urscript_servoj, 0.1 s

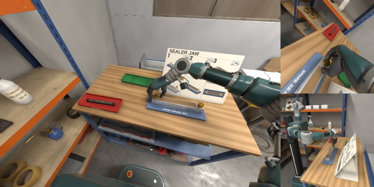R joints 92 37 -96 94 120 -60 -52, 504 -3 85, 0 -1 -100, -18 98 -1, 39, tips 15 20 124, 21 74 125, 4 74 125, -13 74 122, -27 76 109. Torso joints 599. Base. Camera 130 13 518, 65 14 -75, 21 -98 0
servoj([1.6140, 0.6498, -1.6814, 1.6434, 2.0897, -1.0455, -0.9126])
rq_move(152)
set_thumb([0.015, 0.020, 0.124])
set_index([0.021, 0.074, 0.125])
set_middle([0.004, 0.074, 0.125])
set_ring([-0.013, 0.074, 0.122])
set_little([-0.027, 0.076, 0.109])
set_torso([0.599])
set_base([0.000, 0.000, 0.0000])

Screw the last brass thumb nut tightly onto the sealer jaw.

servoj([1.5594, 0.5052, -1.6009, 1.4186, 2.1931, -1.3989, -1.4067])
rq_move(151)
set_thumb([0.015, 0.019, 0.124])
set_middle([0.004, 0.073, 0.125])
set_base([0.000, 0.000, 0.0005])
